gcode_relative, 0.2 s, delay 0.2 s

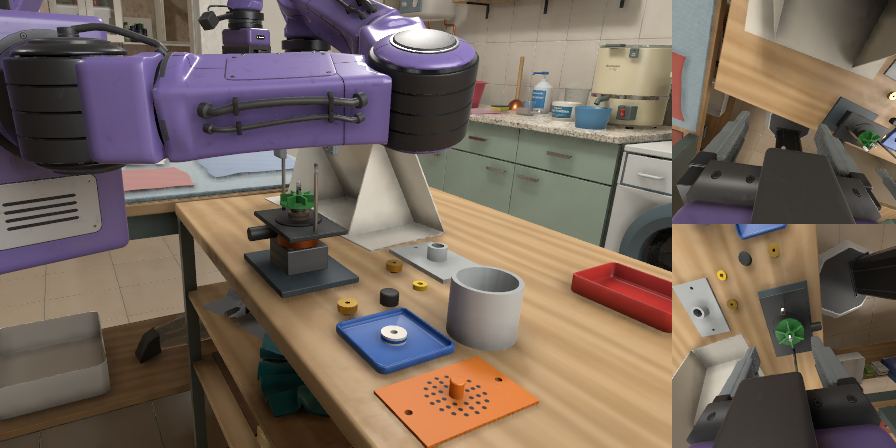R 414 -129 204, 1 -1 -100, -96 27 -1, 74. L 490 146 259, 0 0 -100, 0 -100 0, 94. Base. Camera -65 -711 328, 65 70 -31, 74 -68 2

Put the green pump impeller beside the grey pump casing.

T1 G91 G1 X0.2 Y-0.4 Z-1.3
